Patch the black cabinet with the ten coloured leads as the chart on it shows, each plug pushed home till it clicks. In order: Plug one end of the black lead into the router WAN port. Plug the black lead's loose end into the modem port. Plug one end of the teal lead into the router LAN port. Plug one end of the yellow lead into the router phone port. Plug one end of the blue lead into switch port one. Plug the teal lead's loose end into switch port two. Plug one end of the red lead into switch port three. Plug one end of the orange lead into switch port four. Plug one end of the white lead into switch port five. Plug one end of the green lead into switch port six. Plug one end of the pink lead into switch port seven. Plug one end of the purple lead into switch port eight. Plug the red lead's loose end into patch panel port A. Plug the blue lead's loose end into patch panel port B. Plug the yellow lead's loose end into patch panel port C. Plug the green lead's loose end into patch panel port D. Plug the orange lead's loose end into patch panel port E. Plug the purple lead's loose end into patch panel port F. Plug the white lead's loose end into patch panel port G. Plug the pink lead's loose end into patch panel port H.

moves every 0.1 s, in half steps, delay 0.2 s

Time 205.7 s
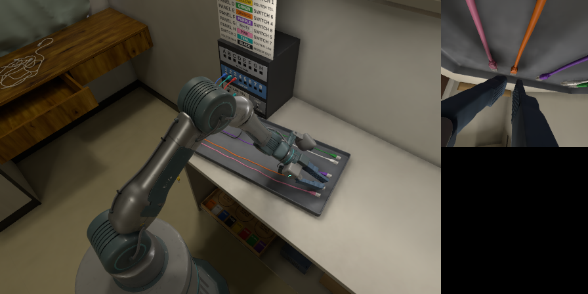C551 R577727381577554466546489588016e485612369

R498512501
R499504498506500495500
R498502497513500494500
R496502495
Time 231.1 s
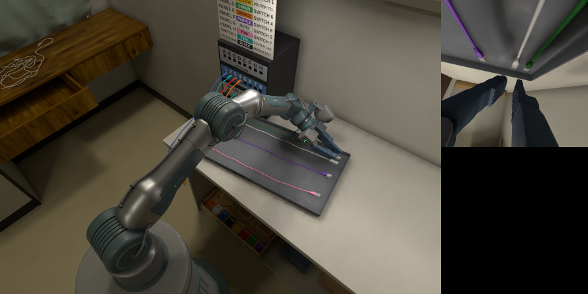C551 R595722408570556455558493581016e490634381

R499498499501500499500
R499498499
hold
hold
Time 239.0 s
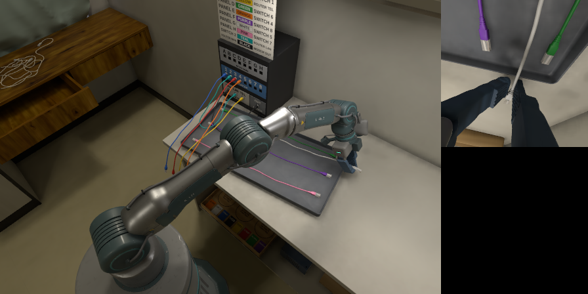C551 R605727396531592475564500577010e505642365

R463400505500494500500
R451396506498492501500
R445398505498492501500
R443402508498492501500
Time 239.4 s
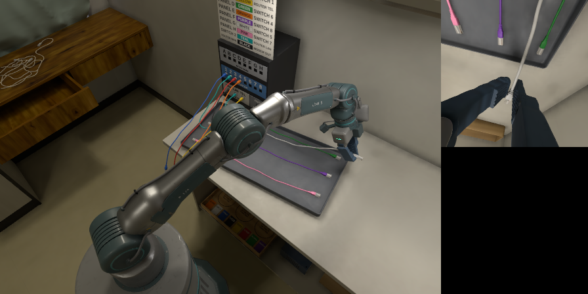C551 R601709397532591475561500579010e500629364

R441404508500490500500
R439404506499490498500
R437404506499490498500
R436406508499490498500
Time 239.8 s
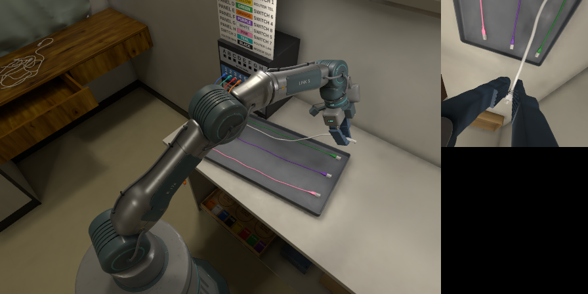C551 R590689399534591477556500583010e489611361

R438408506501490497500
R436406505502490496500
R436406504502488496500
R436406503502488495500
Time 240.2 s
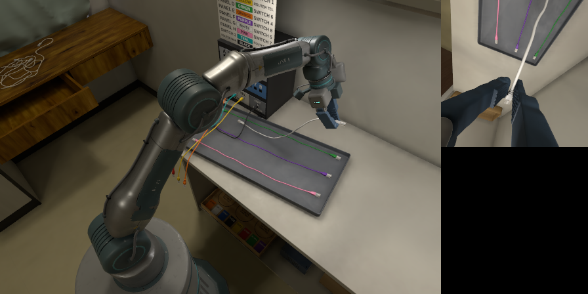C551 R577669400538590480549499587010e476597357

R436408502502488495500
R434410502504488494500
R430412502503488492500
R428414500503486492500
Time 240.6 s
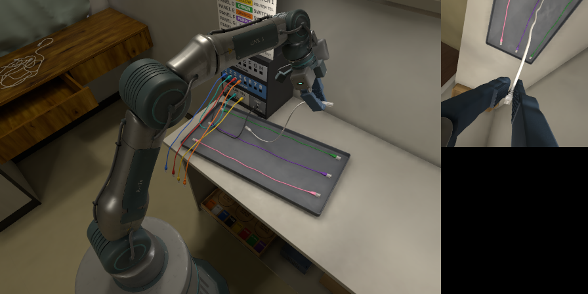C551 R564649401543589485541496591010e462586350

R426416500503486492500
R424418499503484492500
R422422498503484492500
R416426498502482493500
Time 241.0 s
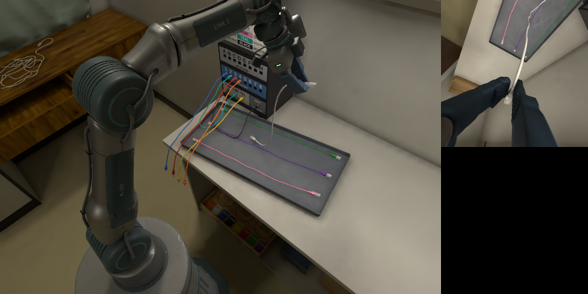C551 R549631402550586492531491595010e447578341

R412432495502480493500
R407440494502478493500
R404446490500478494500
R402452485501478494500
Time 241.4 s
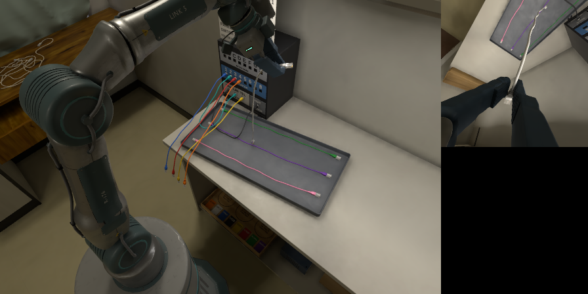C551 R531615402556583500517488598010e433573329

R401456481501476494500
R400458480503476494500
R400462480503474494500
R397466482502472494500
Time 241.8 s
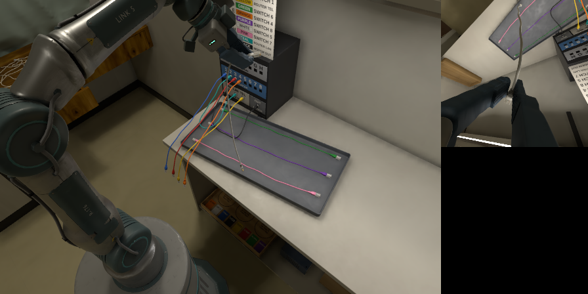C551 R511605399560579511500487599010e421571314

R394470483502468494500
R396478490502466494500
R398486498501464494500
R402496507497462495500
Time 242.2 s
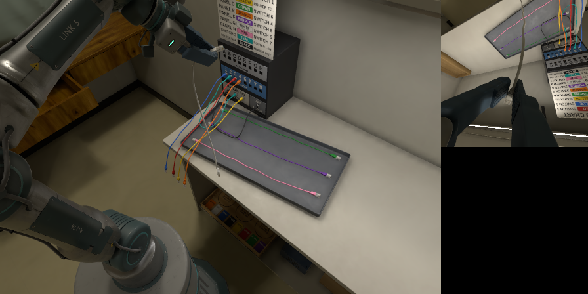C551 R489598396561575525478486597010e413574295

R407506513495462495500
R412518518493462496500
R416526520491462496500
R417534522487464495500
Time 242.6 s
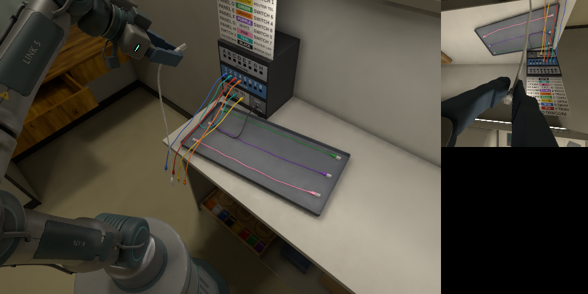C551 R468597397557572539453489588010e417578281

R422536522486466496500
R451524518491478498500
R482508508
hold
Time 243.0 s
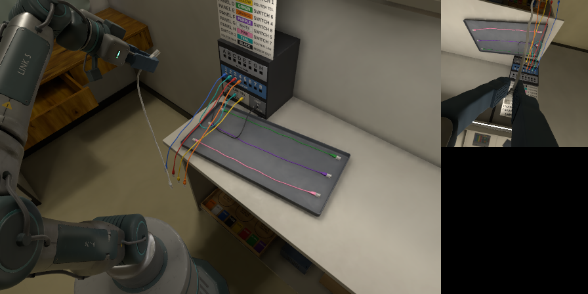C551 R451603401549574547432499573010e425579278

R499498499500500500500
hold
hold
hold
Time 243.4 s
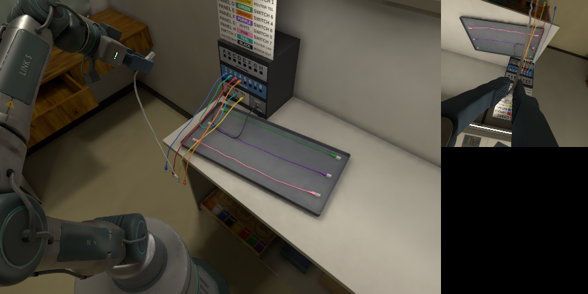C551 R448604402547574548429499570010e425579279

hold
R500498500
R500500500
R500500500
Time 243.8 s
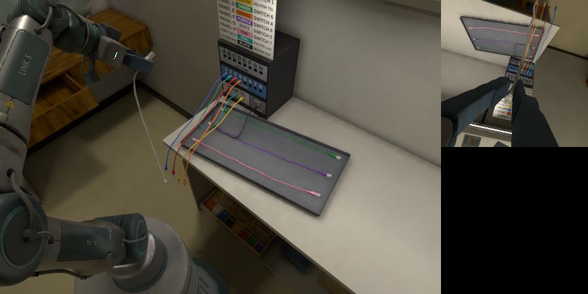C551 R448604402547574548429500570010e425579279

hold
hold
hold
hold
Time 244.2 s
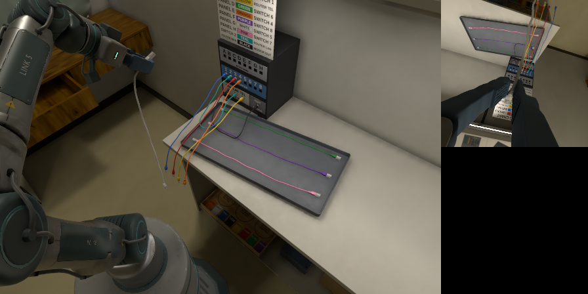C551 R448605402547574548429500570010e425579279

hold
hold
R500544500492496503500
R503592503484494504500
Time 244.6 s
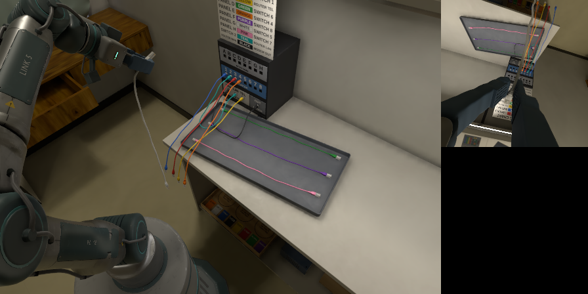C551 R448605402547574548429500570010e425579279

R507614507480494505500
R509612510480494508500
R519606518482496510500
R529598528483500511500
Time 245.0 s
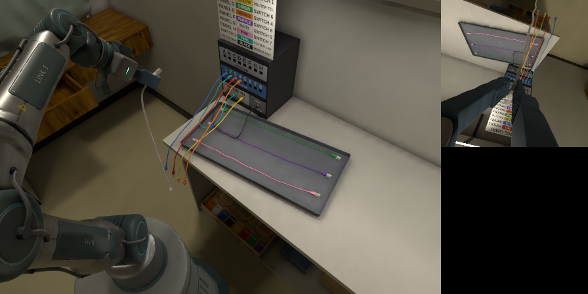C551 R449620403543580542427504568010e423578281

R544584541486506511500
R557570554489508509500
R562560563491508508500
R559554570495506507500
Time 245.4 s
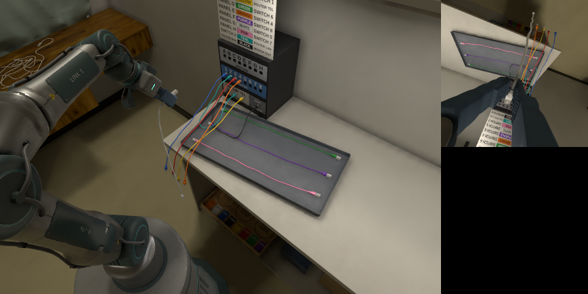C551 R456642409536588532426506567010e419574295

R556550576498504507500
R555546580500504506500
R555540583501502504500
R553538586506500503500
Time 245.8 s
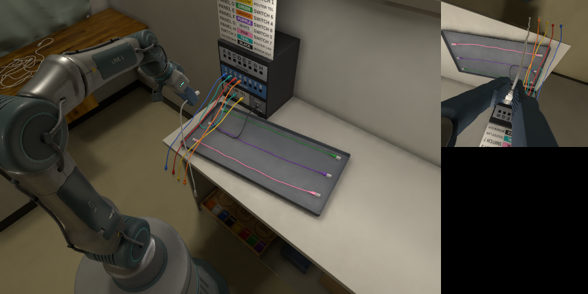C551 R469655424532591525429505571010e423571318

R550538588506500503500
R551540588506500503500
R548544588504498501500
R544550586504498501500
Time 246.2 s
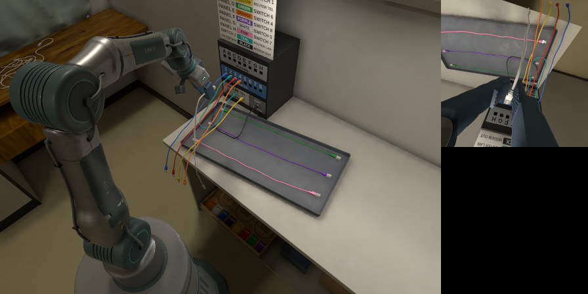C551 R480665442529592526430502572010e431575340

R539556583504498501500
R534564579503496500500
R530568575501496501500
R528572574501496501500
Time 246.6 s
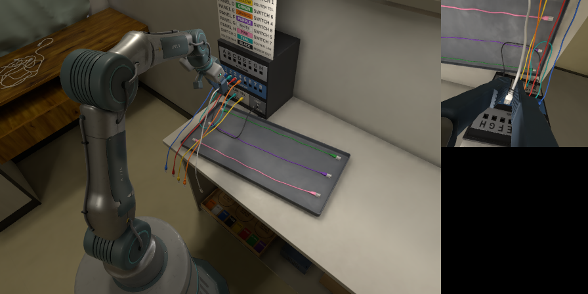C551 R490677460526593527430499571010e439583359

R528570571
R528566565501496499500
R529552550
R526538533
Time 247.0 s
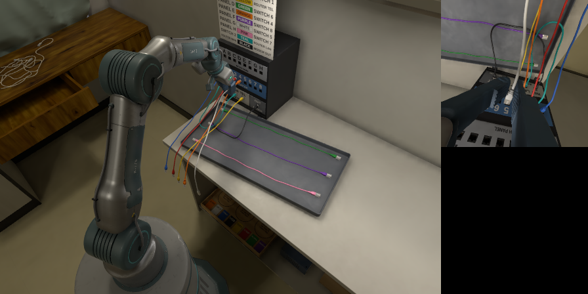C551 R497693476525593527428499569010e447595376

R517516515
R506502503
hold
R499496499
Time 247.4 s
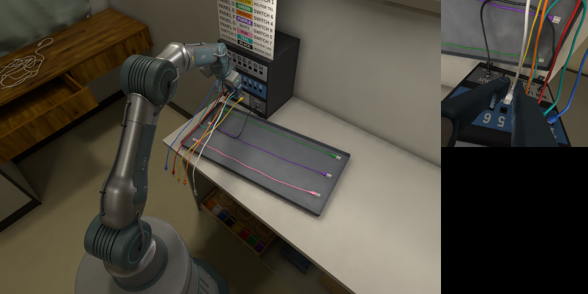C551 R502702484525593528427499568010e451604385

hold
hold
hold
hold
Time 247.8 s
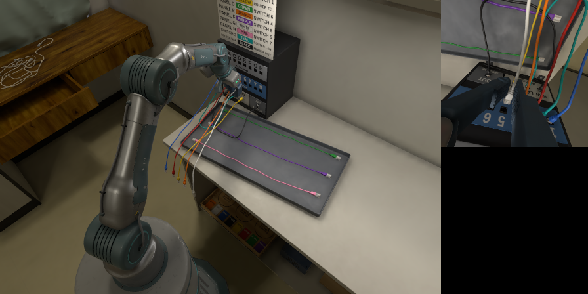C551 R502702484525593528427499568010e451604385

hold
R500496497
R502494496
hold
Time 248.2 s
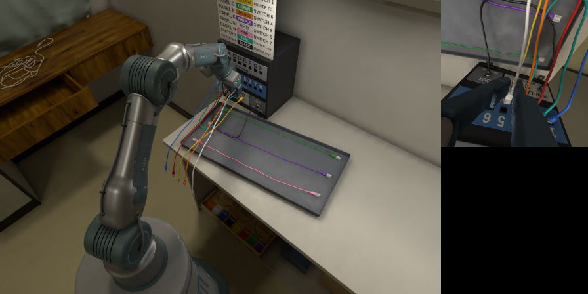C551 R502702484525593528427499568010e451604385

hold
hold
R510498507500502503500
R518496519
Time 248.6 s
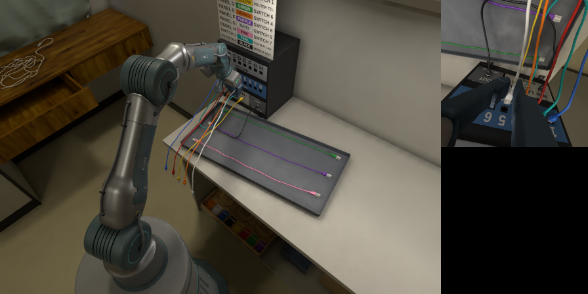C551 R503702484525593528427499568010e451604384

R521498519
R515496513500500500500
R510496507
R508496506
